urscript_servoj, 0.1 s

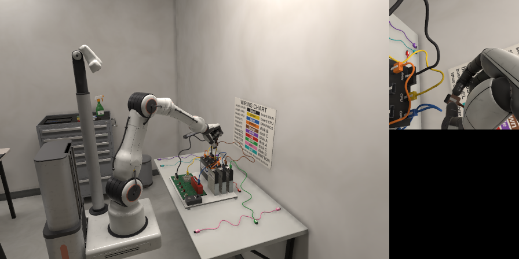R joints -33 15 104 12 1 -45, 672 397 262, 54 -3 -84, 48 83 27, 7, tips 25 46 155, 25 85 156, 9 64 89, -15 61 80, -32 60 72. Torso joints 485. Base. Camera 33 -931 814, 33 90 -29, 94 -34 -1
servoj([-0.5842, 0.2700, 1.8181, 0.2071, 0.0163, -0.7857])
rq_move(241)
set_thumb([0.025, 0.046, 0.155])
set_index([0.025, 0.085, 0.156])
set_middle([0.009, 0.064, 0.089])
set_ring([-0.015, 0.061, 0.080])
set_little([-0.032, 0.060, 0.072])
set_torso([0.485])
set_base([0.000, 0.000, 0.0000])

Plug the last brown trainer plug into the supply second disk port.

servoj([-0.6451, 0.2759, 1.8780, 0.3672, -0.1010, -1.0680])
rq_move(255)
set_thumb([0.027, 0.062, 0.147])
set_index([0.028, 0.069, 0.148])
set_little([-0.031, 0.059, 0.072])
